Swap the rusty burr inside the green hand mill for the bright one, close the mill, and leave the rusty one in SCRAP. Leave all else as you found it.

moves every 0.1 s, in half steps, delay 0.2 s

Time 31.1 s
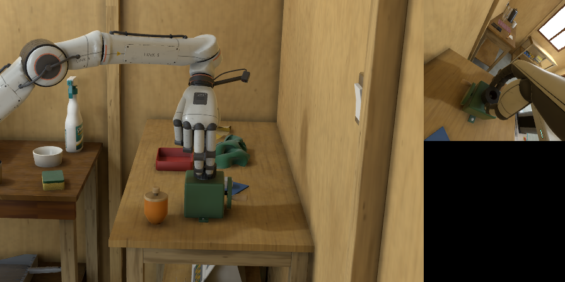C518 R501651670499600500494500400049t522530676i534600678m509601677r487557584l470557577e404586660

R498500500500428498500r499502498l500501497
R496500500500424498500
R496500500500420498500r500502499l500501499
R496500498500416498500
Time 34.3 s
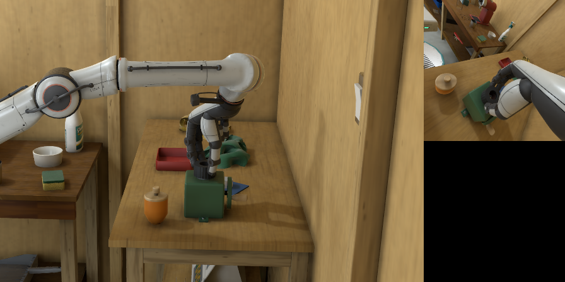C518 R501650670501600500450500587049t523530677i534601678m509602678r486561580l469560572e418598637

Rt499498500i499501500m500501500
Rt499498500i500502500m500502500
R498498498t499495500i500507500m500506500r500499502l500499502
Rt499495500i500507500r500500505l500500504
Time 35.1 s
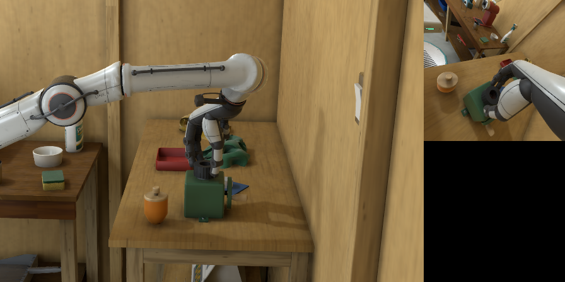C518 R501651670500600500448500586065t521523677i534610678m509609678r486559585l469558577e421603637

R496494500502544498500l501500503
R498496500502544498500r500500503
R500496498502548498500
R498496498500562496500r500501502
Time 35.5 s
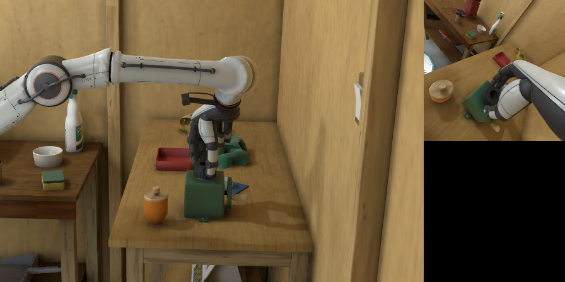C518 R501651670499600499472500596064t521523677i534609678m509609678r486556591l469556583e414591636

R498496498500574496500r500501502l500499501
R496494498502578496500
R498496498500580496500
R498496500500580496500
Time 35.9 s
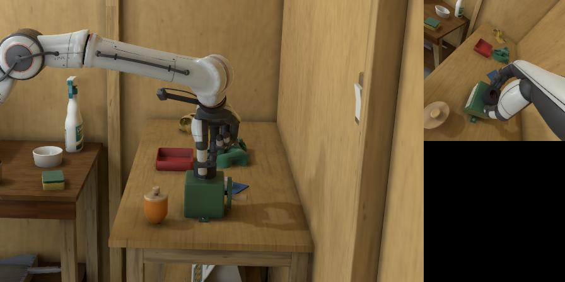C518 R501651670498600499520501598064t521523677i534609678m509609678r486557593l470555585e400576634

R496496500500572496500
R496496498500560494500
R498496500498556496500
R498496500498554498500
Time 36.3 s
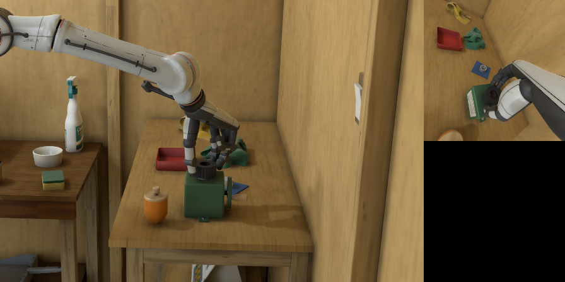C518 R501651670498600500570501572064t521523677i534609678m509609678r486557594l469555585e383565635

R498496500498550498500
R498496500498546498500
R498496500498544498500
R498496500498544498500
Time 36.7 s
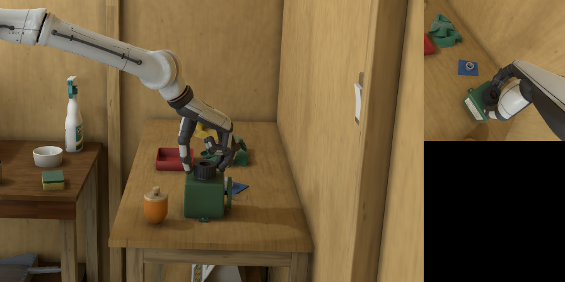C518 R501651670499600500590501543064t521523677i534609678m509609678r486557594l469555585e374561637

R498496500498546498500
R498498500498548498500
R498498500498548498500
R500498500498548500500
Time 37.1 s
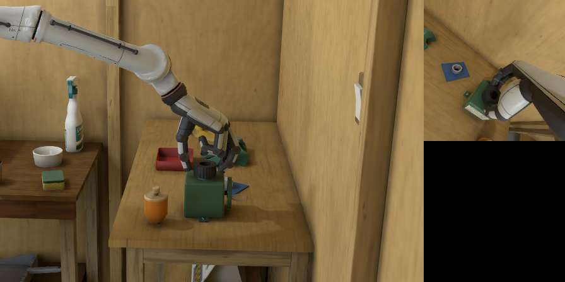C518 R501651670499600501600501505064t521523677i534609678m509609678r486557594l469555585e371560639

R500498500498552500500
R500498500498568500500
R500496498498582500500
R500496498498586500500
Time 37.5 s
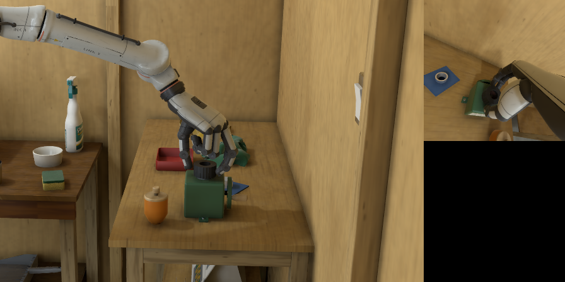C518 R501651670500600501594501466064t521523677i534609678m509609678r486557594l469555585e372561642

R500498500496584502500
R498500500498582502500
R498500500498580502500
R498498498498576502500
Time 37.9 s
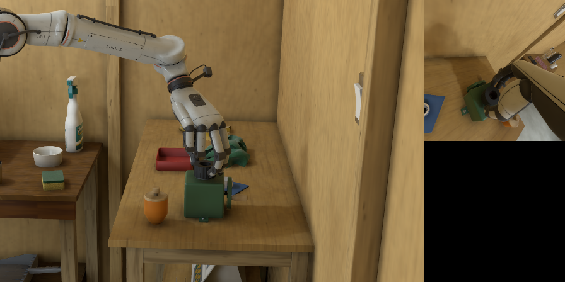C518 R501651670501600501554500416064t521523677i534609678m509609678r486557594l469555585e383567651

R500500500500566502500t500505500i500495500m500495500
R498502500500552504500
R498500498500542504500t500505500i500495500m500495500
R498500498500540502500t500504500i500495500m500495500
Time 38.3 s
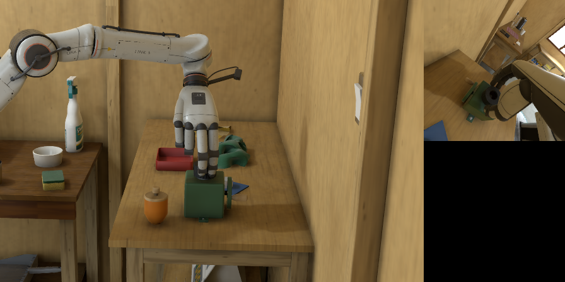C518 R501650670501600500508500400063t521524677i534608678m509608678r486557594l469555585e398580659

R498500496500540502500t500504500i500495500m500495500
R498502498500534502500t501500500i500499500m500499500
R498502500500520500500t501508499i499497499m500498499r500500498l501501498
Rt502516497i499494499m500494498r500500496l501501496
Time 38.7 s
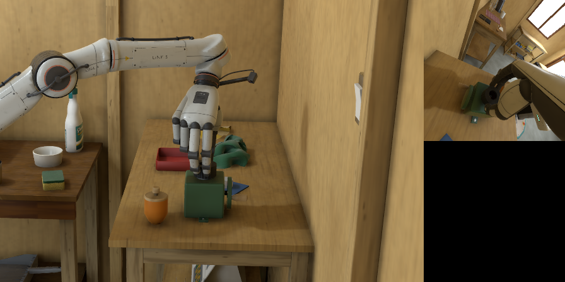C518 R501650670500600500474500404052t520529677i534602678m509602678r486557594l469555585e409593662

Rt502520496i499491498m500491497r500500496
R496500498500494502500i499491498r500500496l501501496
R498500496500480502500t502519496i498489498m499489497r500500496l501501496
R498500496500466500500r500500496
